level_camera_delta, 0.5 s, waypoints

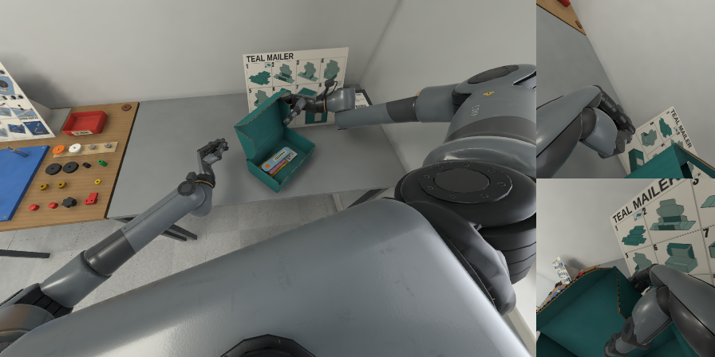R 45 484 520, -84 30 -45, -40 23 89, 84, tips 16 -4 124, 28 98 125, 6 95 125, -17 97 121. L -157 494 389, 67 -8 74, 72 -22 -66, 0, tips 16 -43 120, 24 -49 124, 6 -48 123, -13 -47 119. Base. Head -20 63. Camera 1458, 0 89 45, 100 0 0

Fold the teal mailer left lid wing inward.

R503499498500500500512t501491498i501508499m500512500r499510500 L500500500500500500501t505477488i499518491m500507496r500500500
